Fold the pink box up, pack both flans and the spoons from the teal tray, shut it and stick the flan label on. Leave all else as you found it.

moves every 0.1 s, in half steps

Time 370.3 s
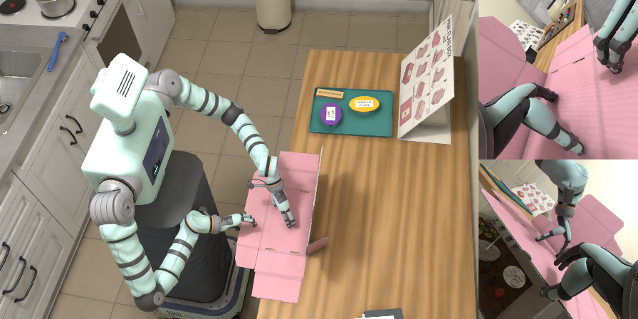C555 R453898453551586507585449511043t514510605i518566605m503565605e382863379 L484899463501600500452500588081t513510603i518411604m503409605e443857550

R527442492500516502500t499504500i500502500m500502500e512510518 Lm501509502
R537446490499522504500t498506500e519516531 Lm502509502
R545454491499524506500t498505500i500504500m500504500e523520542 Lm502510502
R549462490500524508500t498507500e528516545
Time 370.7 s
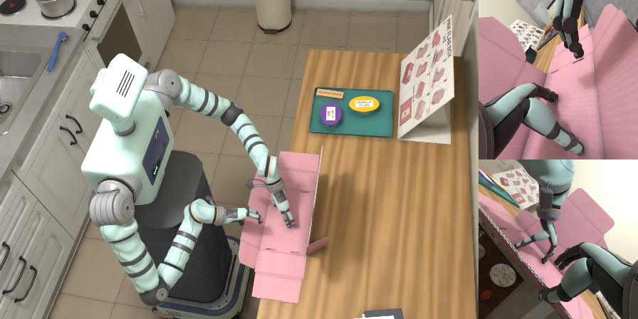C555 R459887451549587500587451500049t513505604i518567605m503567605e385866385 L484899463501600501452500588081t513510603i518411604m503409605e443857550

R551472487499518513500t499505500i500504500m500505500
R552480487499512515500t499505500i500503500 Lm502511502
R547490490501508514500t499504500i500504500m500504500
R535500493502504510500
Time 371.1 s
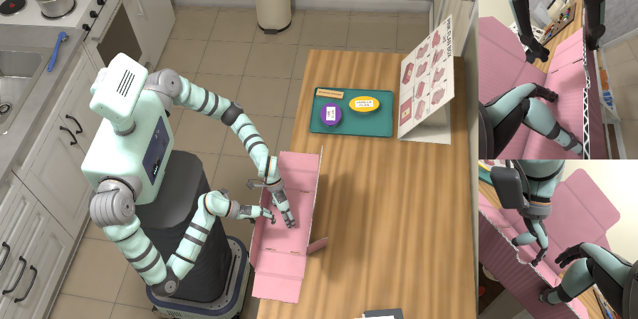C555 R470882448538592495591461488055t512504604i518572605m503572605e392867392 L484899463501600500452500588081t513510603i518411604m503409605e443857550

R523516495501500506500t500503500i500503500m500503500
R515534495498500502500
R511544496t500502501i500503500m500503500e505496493 Lm502512502
R510548498500500502500t500503501i500502500e505496493
